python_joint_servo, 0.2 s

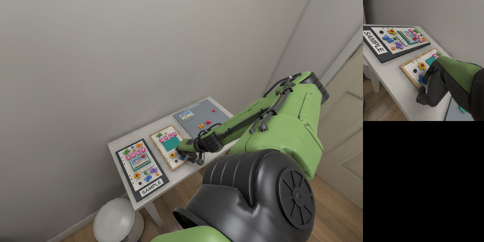R joints -56 84 123 -30 83, 304 -350 13, -5 3 -100, 100 6 -5, 12, tips 18 28 107, 17 66 108, 7 44 74, -10 40 66. Torso joints 723. Base. Head -51 48. Camera 99 -62 669, 42 -52 -75, -78 -63 0
arm.servo_j([-0.981, 1.473, 2.155, -0.525, 1.444])
arm.gripper.move(0.012)
arm.move_thumb(0.018, 0.028, 0.107)
arm.move_index(0.017, 0.066, 0.108)
arm.move_middle(0.007, 0.044, 0.074)
arm.move_ring(-0.010, 0.040, 0.066)
torso.move(0.723)
base.move(0.000, 0.000, 0.000)
head.move(-0.893, 0.841)

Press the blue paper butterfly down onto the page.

arm.servo_j([-0.979, 1.458, 2.131, -0.476, 1.455])
arm.move_middle(0.007, 0.044, 0.075)
head.move(-0.891, 0.841)
